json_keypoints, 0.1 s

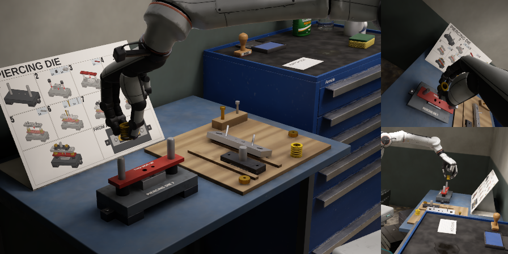R 488 506 187, 1 -2 -100, 98 22 0, 19, tips 21 46 176, 34 86 178, 9 88 177, -14 61 79, -31 59 72. Base. Camera -554 966 645, 80 -47 -38, -51 -86 -1
{"arm": {"points": [487.1, 508.0, 306.6, 468.6, 501.8, 186.6, 507.0, 510.3, 186.7], "thumb": [21.3, 46.2, 175.8], "index": [33.8, 86.0, 177.5], "middle": [8.7, 87.7, 177.4], "ring": [-14.0, 61.1, 79.4], "little": [-31.2, 59.3, 72.5]}, "base": [0.0, 0.0, 0.000]}

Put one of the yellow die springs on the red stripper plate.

{"arm": {"points": [470.7, 531.0, 295.6, 458.6, 526.9, 175.7, 482.5, 532.5, 175.6], "thumb": [21.5, 59.2, 171.8], "index": [32.5, 80.1, 175.6], "middle": [8.7, 80.5, 174.3], "ring": [-14.2, 61.5, 79.1], "little": [-30.6, 59.3, 72.5]}, "base": [0.2, -0.2, 0.000]}
